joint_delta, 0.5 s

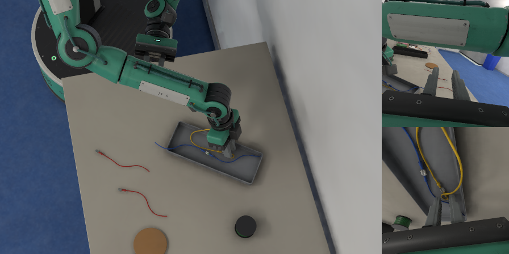R joints 48 31 -54 57 38 -61 16, 771 -377 29, 37 -13 -92, -9 98 -18, 15. L joints 36 -9 -81 69 94 14 127, 506 -369 170, 45 -89 3, -89 -44 11, 25. Torso joints 819. Camera 947 -979 1703, -17 33 -93, 84 54 4

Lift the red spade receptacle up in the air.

R475558539612505458585516 L500499500500501500498500
